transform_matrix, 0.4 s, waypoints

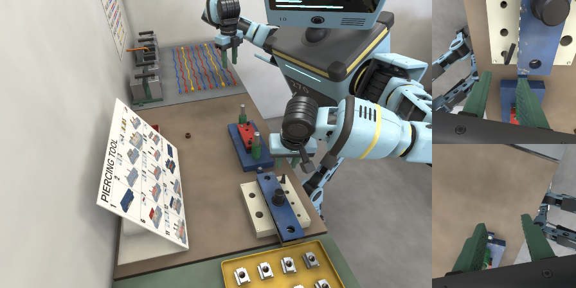R 315 -266 218, 1 0 -100, -99 -16 -1, 44. L 472 245 138, -15 -21 -97, 82 -57 0, 33. Camera 885 596 681, -36 -66 -66, -85 53 -7
right matrix: 0.158 -0.987 0.010 0.315 -0.987 -0.158 0.005 -0.266 -0.003 -0.011 -1.000 0.218; gripper: 0.044
left matrix: 0.550 0.822 -0.150 0.472 0.793 -0.570 -0.215 0.245 -0.262 -0.001 -0.965 0.138; gripper: 0.033

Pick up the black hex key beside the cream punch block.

right matrix: 0.144 -0.990 0.009 0.314 -0.990 -0.144 0.003 -0.267 -0.001 -0.010 -1.000 0.217
left matrix: 0.553 0.819 -0.150 0.473 0.792 -0.573 -0.210 0.250 -0.258 -0.002 -0.966 0.130
